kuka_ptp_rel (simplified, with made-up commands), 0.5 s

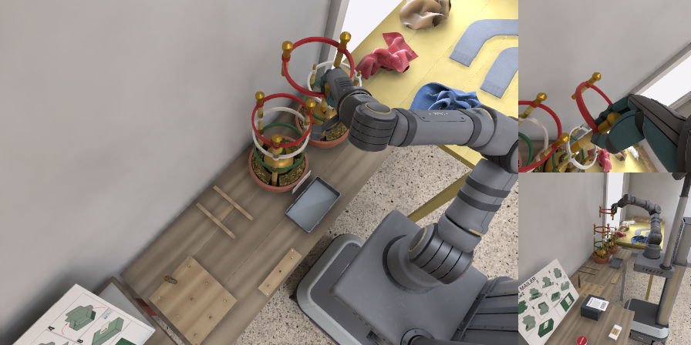R joints 83 51 131 111 -96 98 78, 447 -72 478, 27 -23 -93, 70 -62 36, 11, tips 12 25 104, 20 49 105, 4 49 105. Torso joints 547. Base. Camera 255 350 1106, 27 -28 -92, -75 -66 -2

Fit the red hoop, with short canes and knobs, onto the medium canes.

PTP_REL {A1 -0.17, A2 1.53, A3 -17.71, A4 0.79, A5 -8.56, A6 -2.65, A7 11.41}
GRIP(0.1)
